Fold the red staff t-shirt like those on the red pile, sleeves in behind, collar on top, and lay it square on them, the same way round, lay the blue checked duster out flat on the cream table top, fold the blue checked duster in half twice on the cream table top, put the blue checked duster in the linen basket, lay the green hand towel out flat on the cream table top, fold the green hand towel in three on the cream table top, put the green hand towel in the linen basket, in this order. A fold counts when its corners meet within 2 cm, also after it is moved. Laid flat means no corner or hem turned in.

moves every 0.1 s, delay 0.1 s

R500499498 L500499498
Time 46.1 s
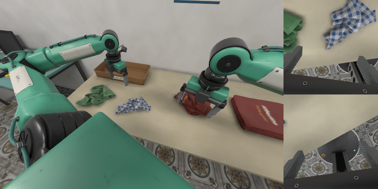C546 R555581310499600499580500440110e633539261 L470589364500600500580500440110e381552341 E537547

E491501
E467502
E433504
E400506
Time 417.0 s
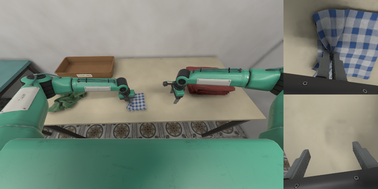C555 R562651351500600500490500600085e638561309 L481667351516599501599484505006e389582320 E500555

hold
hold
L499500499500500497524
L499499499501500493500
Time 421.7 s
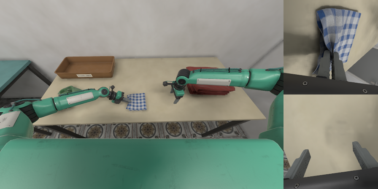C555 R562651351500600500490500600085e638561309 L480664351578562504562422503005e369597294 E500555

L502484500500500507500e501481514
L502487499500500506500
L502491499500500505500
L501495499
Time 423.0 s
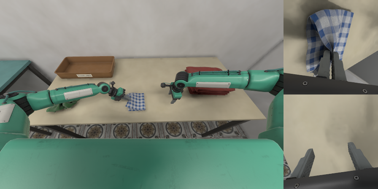C555 R555651349498600510495490599067e637562309 L481657351571571504571429503005e368589299 E500555

R466497487515507504500
R466497487515507504491
R467497487515507504500
R467496487515507504491e474519517
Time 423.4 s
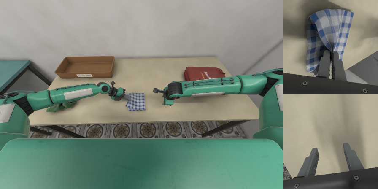C555 R541650343494595532507468595049e632569314 L481657352571571504571429503005e369589300 E500555

R466496487515507504500
R465496488515507504491
R465498489515507504500
R463500489515507504500
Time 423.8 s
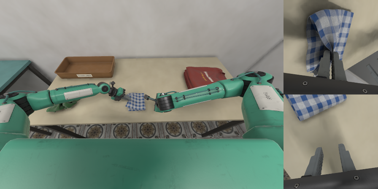C555 R526648338493585553519449584031e619579321 L481657352571571504571429503005e369589300 E500555

R462501490515507504500e451531514
R461502491515507504500e447530511
R460504492515507504500e445530507
R460505492515507504500e444530502
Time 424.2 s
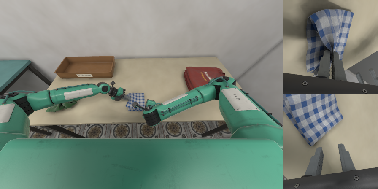C555 R510649334495571571531434568031e598593327 L481657352571571504571429503005e369589300 E500555

R460504493515506504500e445526499
R460505495513505503500e448522496
R461506498510504502500e452517494
R463507501505503502500e460511495
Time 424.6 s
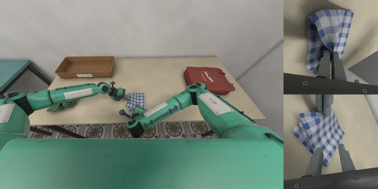C555 R492651332499554584540423550031e575604326 L481657352571571504571429503005e369589300 E500555

R466508504502501501500
R473507504
R480505504
R490502502
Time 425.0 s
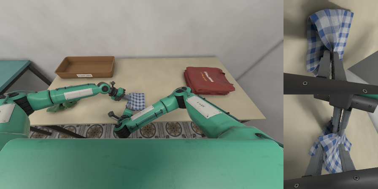C555 R478654333501550587543421544031e560608324 L481657352571571504571429503005e369589300 E500555

hold
hold
hold
hold
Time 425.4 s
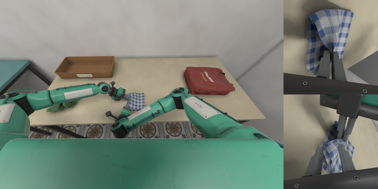C555 R474655334501550587543421545031e557609323 L481657352571571504571429503005e369589300 E500555

hold
R502499499
hold
hold
hold
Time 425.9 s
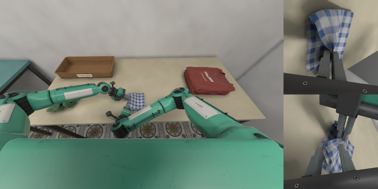C555 R475655334501550587543421545031e558609323 L481657352571571504571429503005e369589300 E500555

R501502503
R501504507
R501506511
R501507513
R501508514
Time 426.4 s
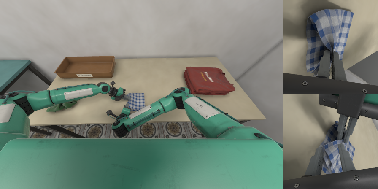C555 R475657337501550587543421545031e559609324 L481657352571571504571429503005e369589300 E500555

R502508513e503496503
R502506510
R501503507500500500497
R501501503500500500496
